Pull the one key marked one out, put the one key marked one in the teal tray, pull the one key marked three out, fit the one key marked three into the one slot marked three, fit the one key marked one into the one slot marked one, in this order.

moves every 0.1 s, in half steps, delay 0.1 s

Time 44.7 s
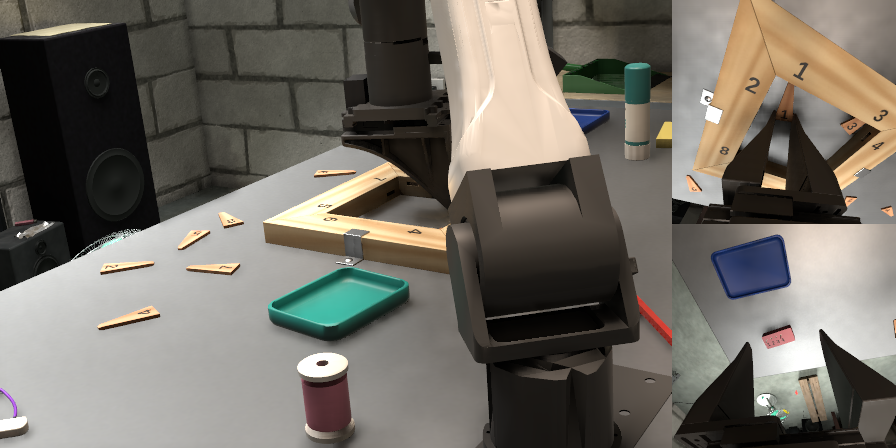C519 R543540526499600500440499420075 L527565458500599511467510406019

L525496486497500495500
L535494480495500492500
L544492472491502487500
L550492467491504482500
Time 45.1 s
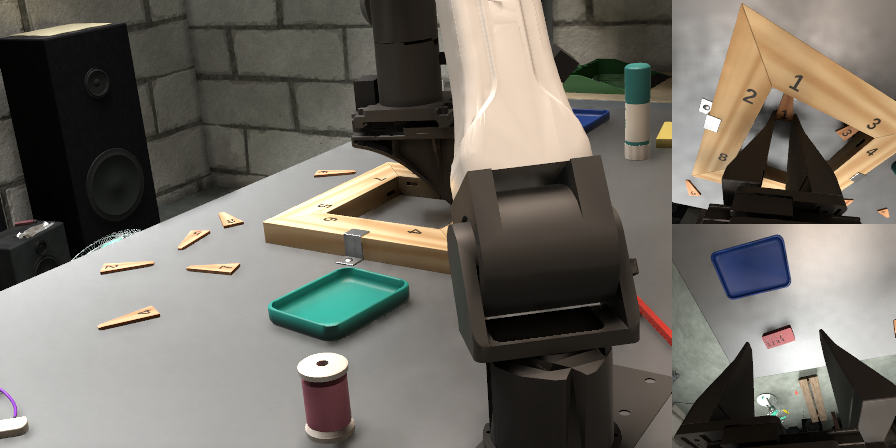C519 R543540526499600500440499420075 L530565456501600509467509406019

L556490458486504478500
L561488451481504472500
L559488447479506471500
hold
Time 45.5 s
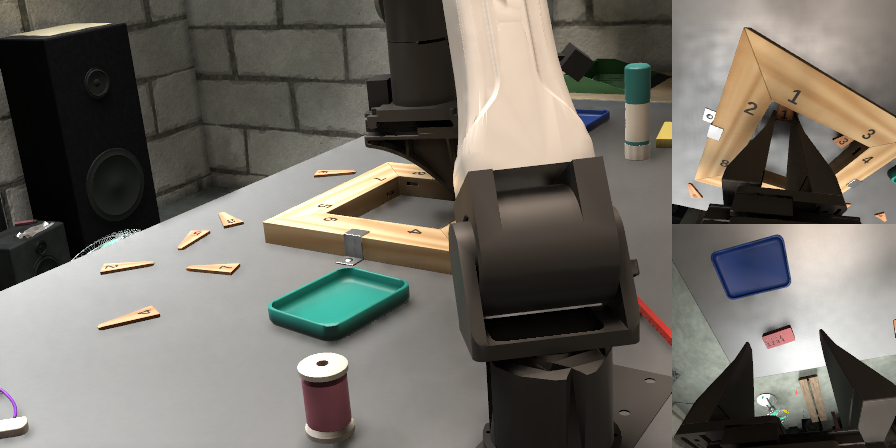C519 R543540526499600500440499420075 L533565456502599511467511406019

L533492462485504481500
L508496480493500493500
L493500493496500501500
L483504504499500506500
L484504505502500506500
L489502502
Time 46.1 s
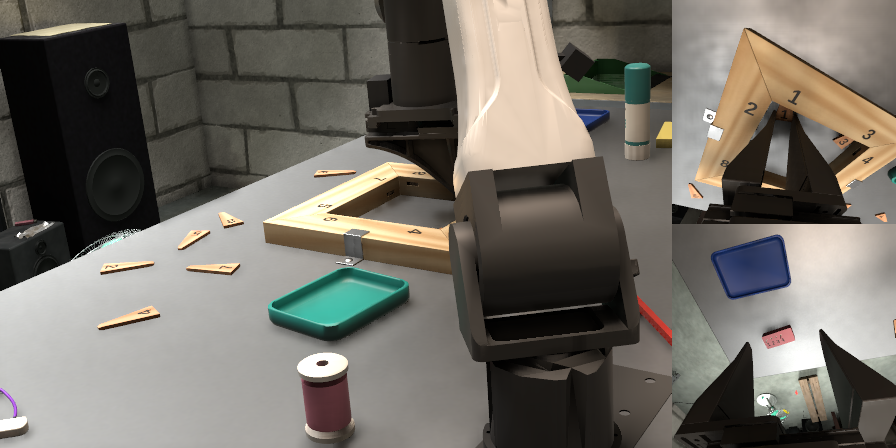C519 R543540526499600500440499420075 L531566456501599511468510406019

hold
L491504504501500504500
hold
L491502504
L491502504501500504510
L491502504501500504507
hold
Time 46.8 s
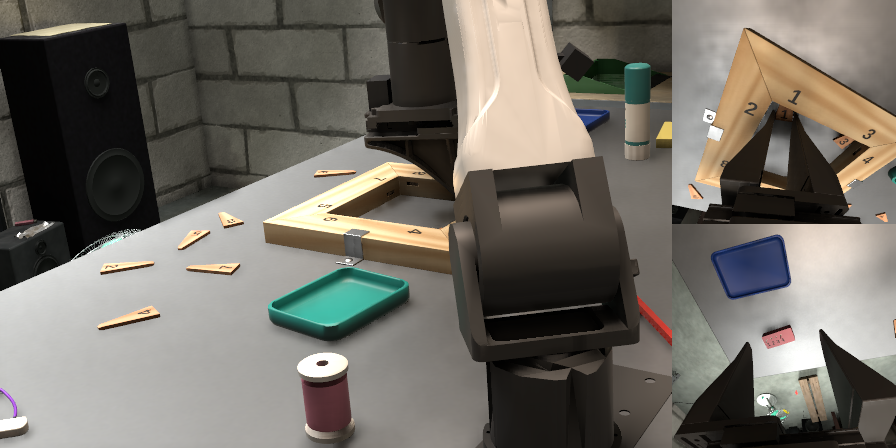C519 R543540526499600500440499420075 L531566456501599511468510406029

L494502502
L496498501
L499476498500502500500
L497450495501502497534
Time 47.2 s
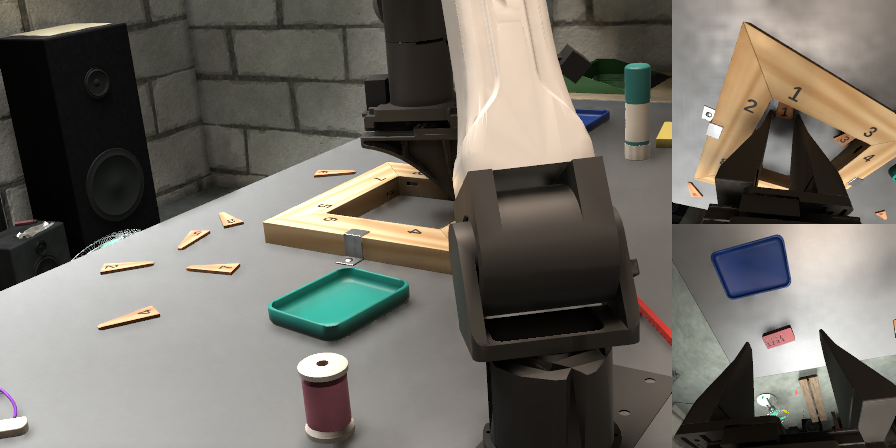C519 R543540526499600500440499420075 L531565456500599511468510406026

L481422486502506499500
L463410476499510503500
L450424468501512504500
L447444463501514504500
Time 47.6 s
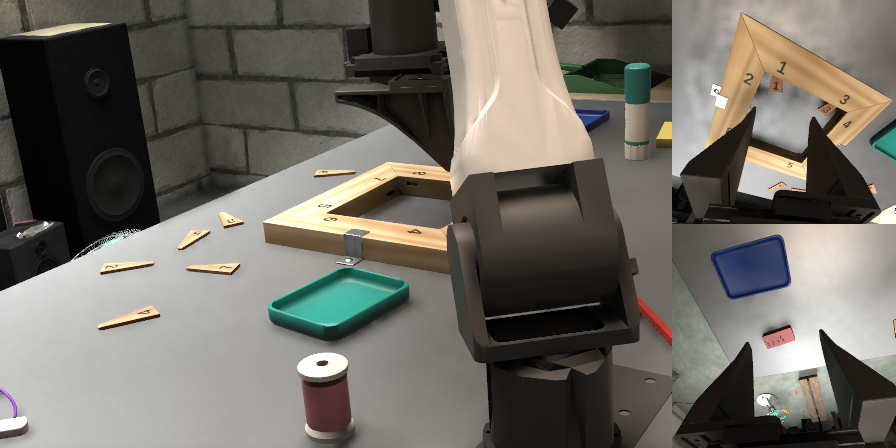C519 R543540526499600500440499420075 L526552453500599511464510407060

L455464467499512503500
L466478474499510503500
L480488484
hold
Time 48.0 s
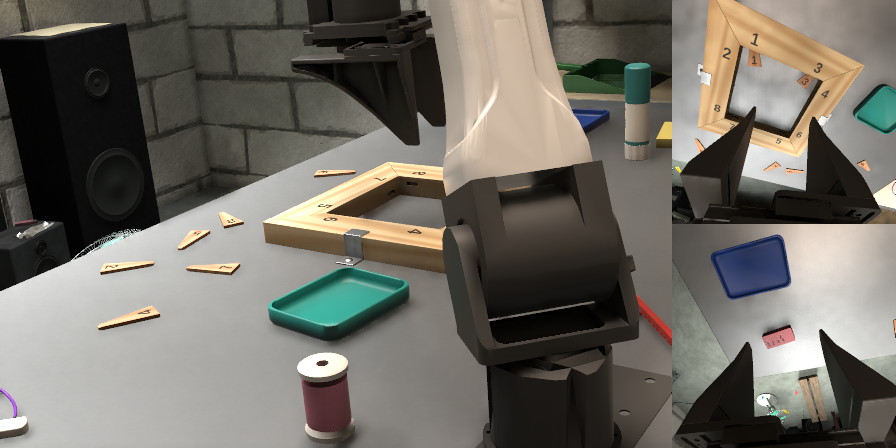C519 R543540526499600500440499420075 L519546448499599511457509410060

hold
hold
hold
hold
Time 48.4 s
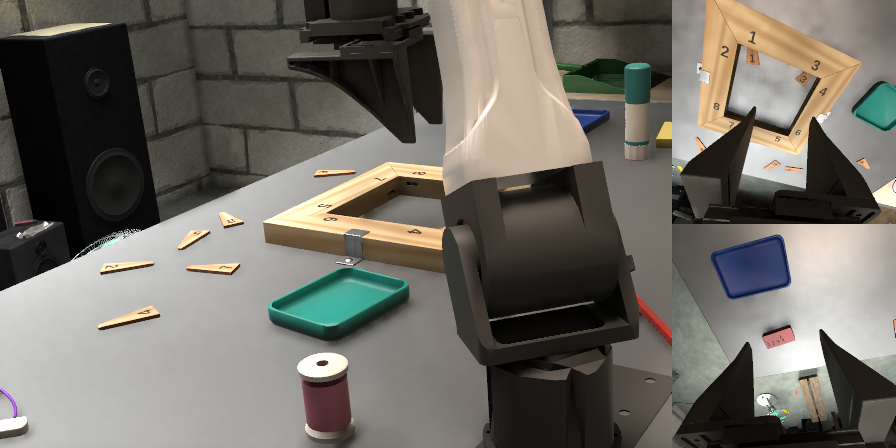C519 R543540526499600500440499420075 L518545448499599511457509410060

hold
hold
hold
hold
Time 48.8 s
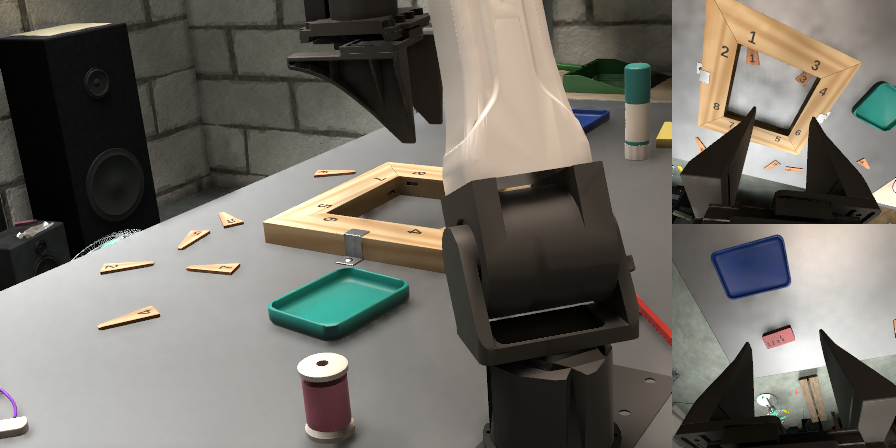C519 R543540526499600500440499420075 L518545448499599511457509410060

done
